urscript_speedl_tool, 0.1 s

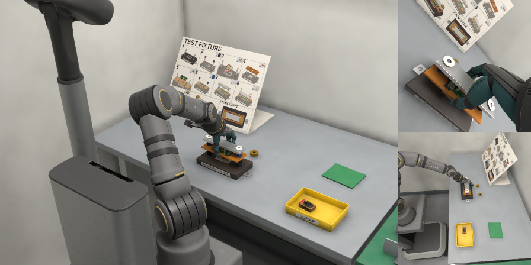R 38 889 1407, 0 100 0, 64 0 77, 50, tips 13 8 104, 20 71 105, 5 71 106. Base. Camera 952, -3 50 86, 100 5 0

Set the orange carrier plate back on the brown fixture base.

speedl(in_tool([0.000, 0.000, 0.000, 0.00, 0.00, 0.00]), a=5)
rq_move(141)
set_thumb([0.000, 0.000, 0.000])
set_index([0.000, 0.000, 0.000])
set_middle([0.000, 0.000, 0.000])
set_base([0.000, 0.000, 0.00])
